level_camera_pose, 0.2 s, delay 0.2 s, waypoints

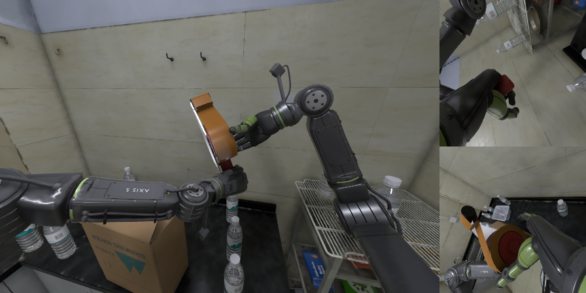R 8 118 370, -89 30 -34, -17 48 86, 96, tips 15 -31 112, 21 124 112, 4 124 114, -13 124 110, -29 119 90. L 47 281 446, 3 21 98, -100 3 2, 0, tips 5 -17 124, 19 -27 95, 5 -36 69, -9 -32 65, -19 -31 63. Base. Head -13 21. Camera 1480, 0 35 93, 100 0 0
R502529342411530466483548586096t500500500i500500500m500500500r500500500l500500500 L512570361503521598400503502000t500500500i500500500m500500500r500500500l500500500 B500500500 E500500

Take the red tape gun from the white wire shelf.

R508528345411531465483547586096i500501499m500500499l500502499 L512570361503522597400503502000t500499500m500501500r499499498l502499497 E498500
